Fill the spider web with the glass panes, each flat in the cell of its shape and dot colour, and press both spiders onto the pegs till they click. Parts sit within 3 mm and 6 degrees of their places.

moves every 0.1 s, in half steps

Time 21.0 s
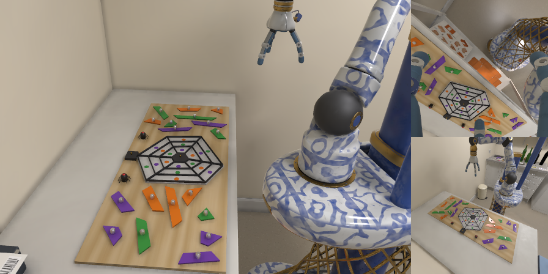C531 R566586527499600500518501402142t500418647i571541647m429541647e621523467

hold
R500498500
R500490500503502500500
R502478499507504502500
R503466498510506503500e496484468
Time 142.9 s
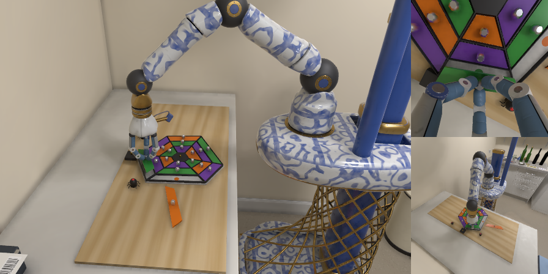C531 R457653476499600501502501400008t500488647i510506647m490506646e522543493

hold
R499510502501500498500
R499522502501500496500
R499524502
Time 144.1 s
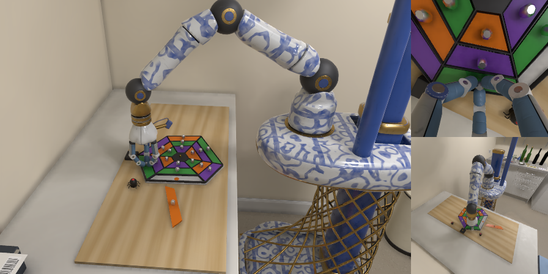C531 R457660477501600501502501400008t500488647i510506647m490506646e519548493

Rt500499500i499500500m501500500
Ri501500500m499500500
Rt500499500i501501500m499501500
R500500500t500498500i502501500m498501500
R500496500t500497500i502502500m497502500
R500488500t500492499i508505499m492505499
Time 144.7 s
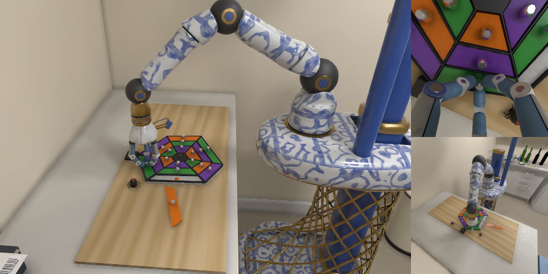C531 R457660477501600501502501400013t500485647i512507647m487507647e519548493

R500480500t500491500i509505500m491505500
R505470494500502500500i508504500m493504500
R512462482t500496500i504502500
R528466453500502500500
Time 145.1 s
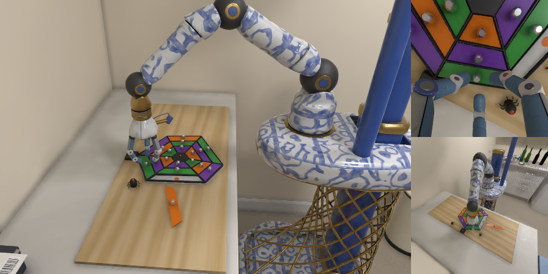C531 R458654475501600501501501400032t500476647i521512647m479512647e522544492

R541476427500504500500
R551488408500506500500
R556498399500506500500
R557506394500506500500
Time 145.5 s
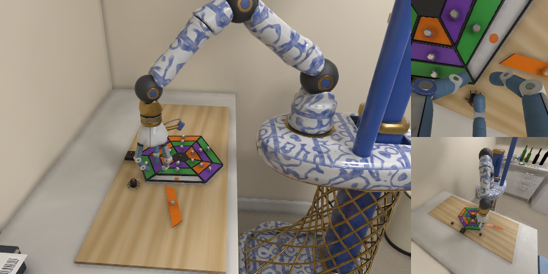C531 R469651456500600501497501400033t500476646i521512647m479512647e527538482

R559508396500506500500
R554508405499506502500
R545508418499504502500
R530508447
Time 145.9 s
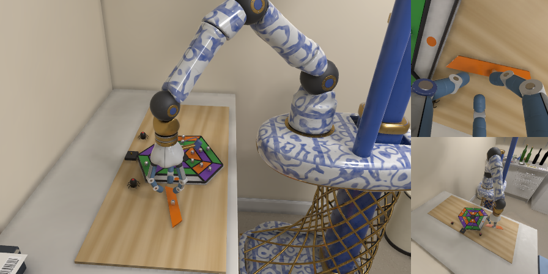C531 R480653435499600501493501400033t500476646i521512647m479512647e531537470

R517506473500502500500
R506502489
hold
hold
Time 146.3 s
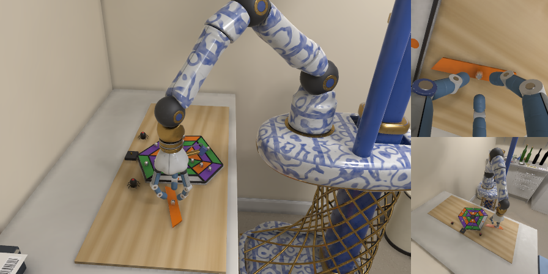C531 R482653431499600501492501400033t500476646i521512647m479512647e531537468

hold
R499512502t500505500i496497500m505498500
R499524502
R499530502i495497500m505497500
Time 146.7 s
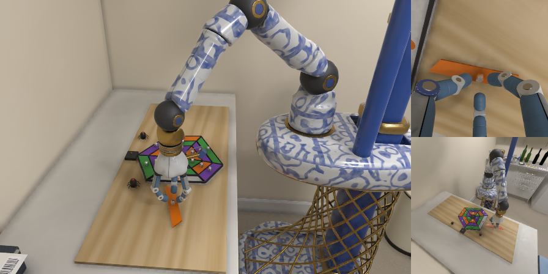C531 R482657431499600501492501400025t500480646i518510647m482511647e530539467

R499528502t500505500i495497500m505497500
R499520502i495498500m504497500
R500512500t500504500i495498500m505497500
Rt500505500i495497500m505497500
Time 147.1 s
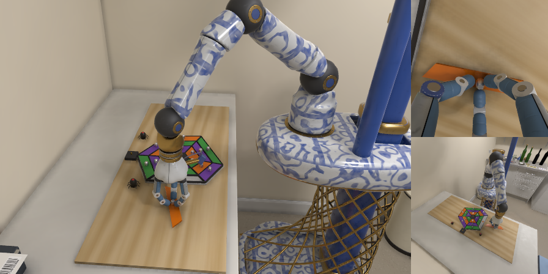C531 R482661431499600501492501400014t500484646i513508647m487507647e528541466

Ri495497500m505497500
Rt500505500i495497499m505497499
Rt500501500i497499499m502499499
R500498500t500504498i494496496m506497496
R500490500t500507496i490494494m511494494
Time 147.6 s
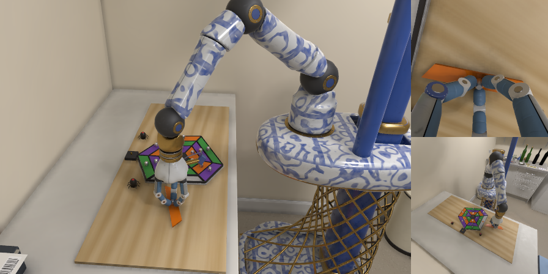C531 R482661431499600501492501400009t500487647i511506647m489506647e528541466

R502478501t500509495i488493493m512493493
R501466506500494500500
R500458513500484500500t500508496
R502462530500462500500
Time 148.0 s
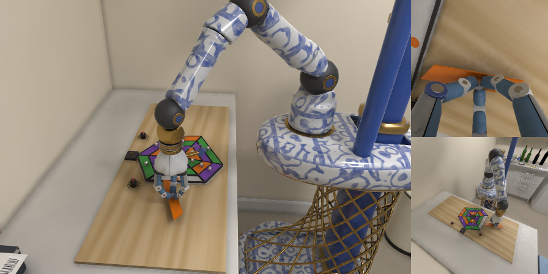C531 R482654432499600501497501400008t500488646i510506647m490506647e531537469

R503472547500440500500
R501486560500424500500
R501498565501414498500
R502506568501412498500
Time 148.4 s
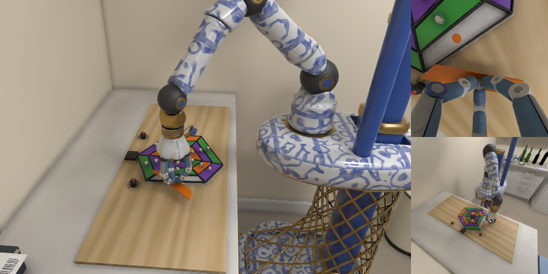C531 R483651445498600500550501413008t500488646i510506647m490506647e531533481

R503508567500414500500
R504508562500420500500
R503508554501430498500e498500544
R502508535501454498500e499502527
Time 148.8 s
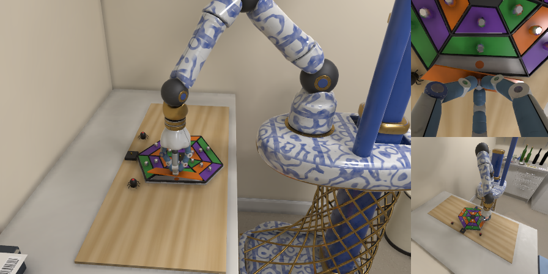C531 R483653458498600500590501456008t500488646i510506647m490506647e530533493

R502506517500476500500e499502514
R501502506500490500500
hold
hold
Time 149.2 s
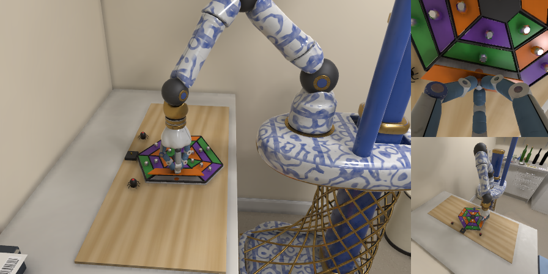C531 R483654460499600500594501467008t500488646i510506647m490506647e530533495

hold
R499508502500502500500
R500518503500504500500
R502524501
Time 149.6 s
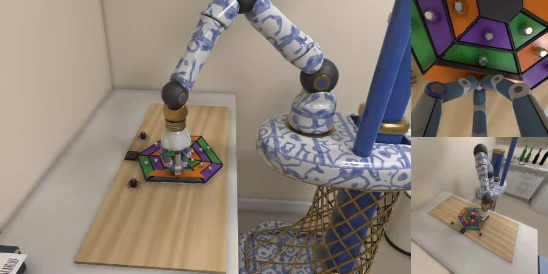C531 R483656461499600500594501465008t500488646i510506647m490506647e529534495

R500522500499502502500
R500516500
R500512500
hold
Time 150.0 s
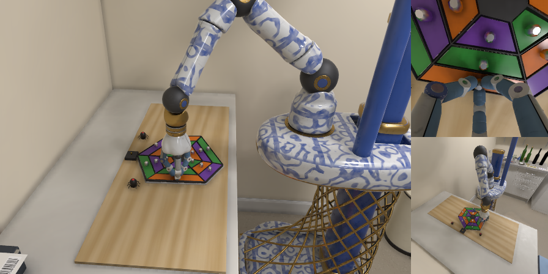C531 R483660461498600499594502465007t500488646i510506647m490506647e527536494

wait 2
R500502500t500504498i494497497m506497497
Rt500501500i499500500m501500500
Rt500499500i501500500m499500500
Rt500498500i501501500m498501500
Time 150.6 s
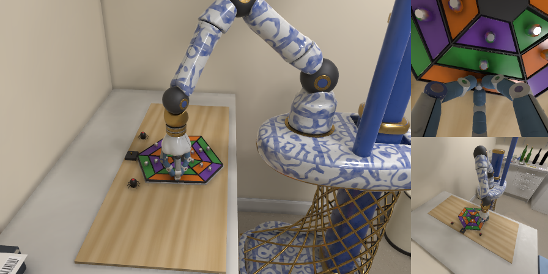C531 R483660461498600499594502465011t500486647i511507647m489507647e527537494

R500500500t500498500i502501500
R500496500t500497500i502501500m498501500
R500488500t500492500i508505500m492504500
R500478500t500487500i512507500m488507500
R498468499500506500500i511507500m488507500
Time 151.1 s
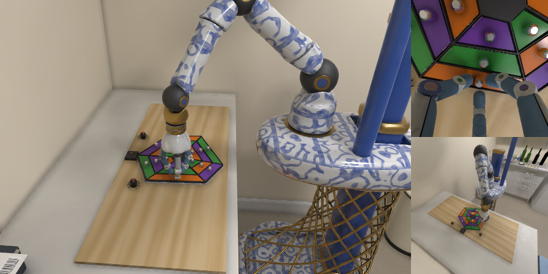C531 R483658461498600499594502465025t500478647i518510647m483510647e528535495

R491460498500514500500t500493500
R478462495500534500500
R465472492500554500500
R458486489501568498500
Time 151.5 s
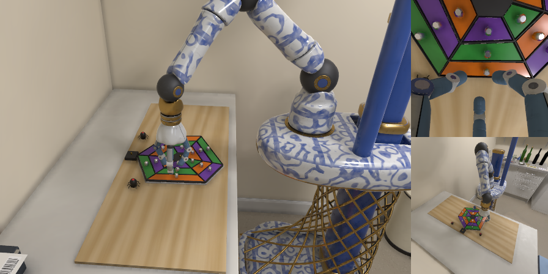C531 R479650460498600500582502443041t500471647i525515647m475514647e530533493

R452496489501576498500
R449500487500580500500
R449500487499580502500
R450502488499578502500
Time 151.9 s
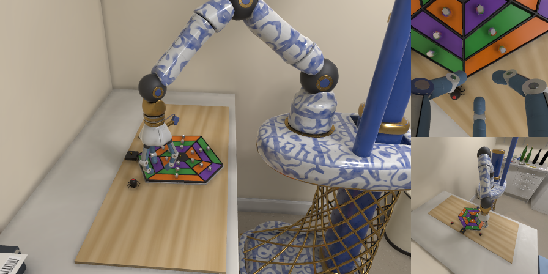C531 R468649457499600500535501406042t500471647i525515647m475515647e526538486

R449504490500578500500
R449508490500580500500
R452510489500578500500
R455510489500570503500
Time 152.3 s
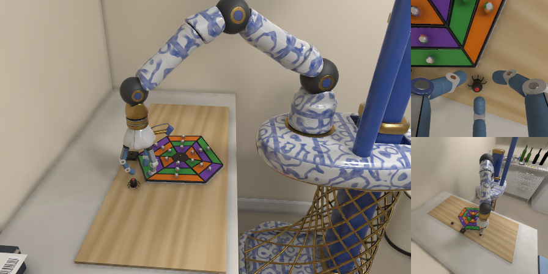C531 R457651455500600501476501403042t500471647i525515647m475515647e521546480

R462510490500560503500
R475508493499542502500
R487506497499522502500
R494502501500508500500
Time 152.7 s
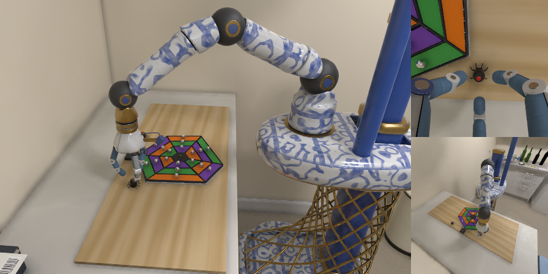C531 R451653453500600500446500416042t500471647i525515647m475515647e519551476

hold
hold
hold
R502512501t500503500i497498500m503498500
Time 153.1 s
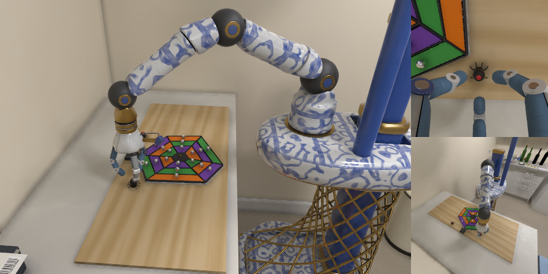C531 R450653453500600500445500416042t500471647i525515647m475515647e518552476

R500524503t500505500i495496500m505497500
R500530503t500505500
R499528502t500505500i494497500m505497500
R500522500t500505500i494497499m505497499
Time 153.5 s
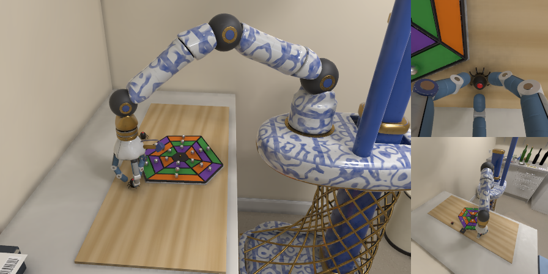C531 R450660453500600500445500416029t500478647i519511647m480511647e517555476

R500512500t500505500i494497499m505497499
R500504500t500505500i495497500m505497500
Rt500505500i496497500m504498500
Rt500505500i496497500m504498500
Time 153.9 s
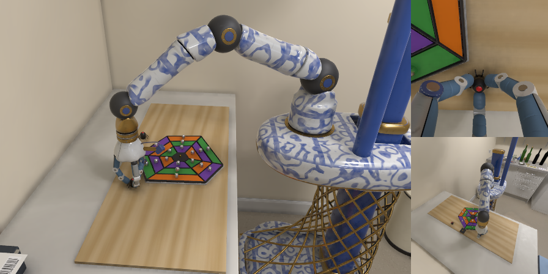C531 R450660453500600500445500416019t500482647i515508647m484509647e517556476

Rt500502499i496498498m503498498
Rt500505497i492495495m507496496
R500490500t500508495i488493492m511493493
R502476501500502500500m511494494
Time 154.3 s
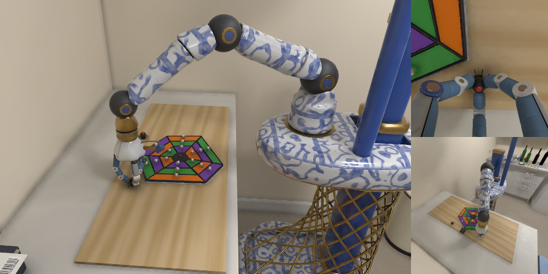C531 R450659453500600500445500416017t500483646i513507646m485508646e517555476

R501462506500506500500t500505497i493496496m507496496
R497456513500516500500t500505498
R492460532500536500500
R488472550500556500500m507496497
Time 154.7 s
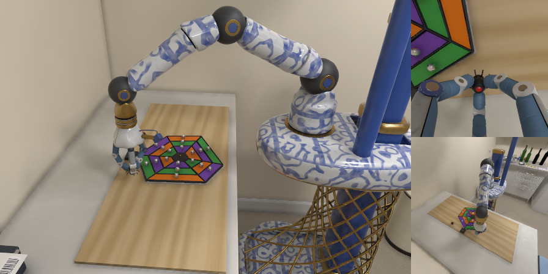C531 R449651458500600500429500429017t500483646i513507646m485508646e519551477

R485484563500572500500
R485494570500580500500t500507497i492496496m509495496
R483500571500584500500t500508497i491495496m510495495
R483500571501584498500t500508496m511494494
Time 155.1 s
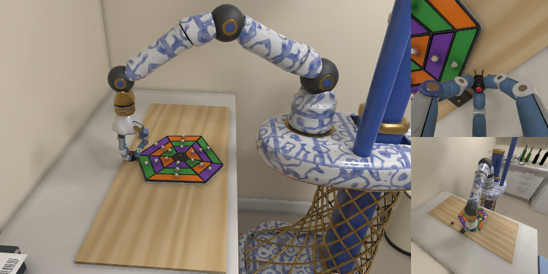C531 R446649474500600500401500483017t500483646i513508646m485509646e518550481

R483500571501584498500
R485500570502582501500i490495495
R486500566502574501500m510494495
R488500557500564500500
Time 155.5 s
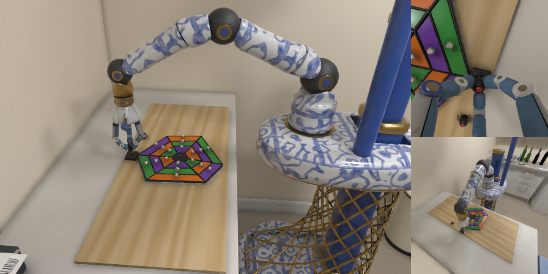C531 R443649488501600500409501541017t500483646i513508646m485508646e517553485

R491500536499544502500
R496498517502522501500
R499498507502508501500t500506498i492495496m509495496
Rt500505498i494496497m507496497
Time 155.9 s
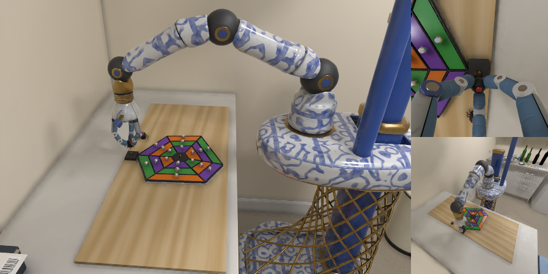C531 R442649492500600500417500555017t500483646i513508646m485508646e516554486

R500500500500500500500
Ri494497497
R500502500
R500508500502500501500
